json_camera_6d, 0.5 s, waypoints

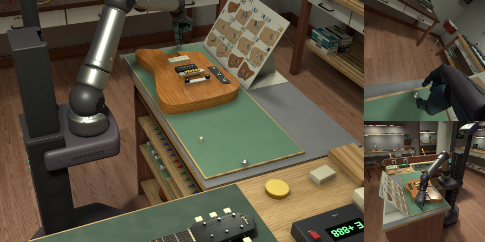R -12 -365 2082, -3 82 58, 29 -54 79, 16, tips 15 25 124, 15 69 126, 7 43 74, -10 40 66, -22 39 60. Base. Camera 1831, 2 -81 -58
{"arm": {"position": [-0.012, -0.365, 2.082], "rotation": [-0.957, -0.189, 0.220, 0.289, -0.544, 0.788], "gripper": 0.016, "thumb": [0.015, 0.025, 0.124], "index": [0.015, 0.069, 0.126], "middle": [0.007, 0.043, 0.074], "ring": [-0.010, 0.040, 0.066], "little": [-0.022, 0.039, 0.060]}, "base": [0.000, 0.000, 0.000]}

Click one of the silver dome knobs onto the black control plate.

{"arm": {"position": [-0.012, -0.340, 2.100], "rotation": [-0.957, -0.181, 0.224, 0.288, -0.546, 0.787], "gripper": 0.017, "thumb": [0.015, 0.025, 0.124], "index": [0.015, 0.069, 0.126], "middle": [0.007, 0.043, 0.073], "ring": [-0.010, 0.040, 0.065], "little": [-0.021, 0.039, 0.059]}, "base": [0.000, 0.000, 0.000]}
